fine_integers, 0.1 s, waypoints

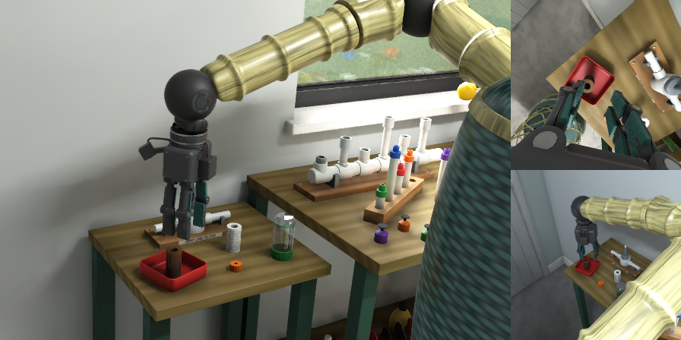R 656 115 105, 1 0 -100, 47 -88 0, 47. Camera -259 755 646, 70 -61 -36, -63 -77 7
65639,11484,10524,-30446,-7624,-135,4682

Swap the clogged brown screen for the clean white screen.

66904,4457,9836,-30436,-7658,-117,4682
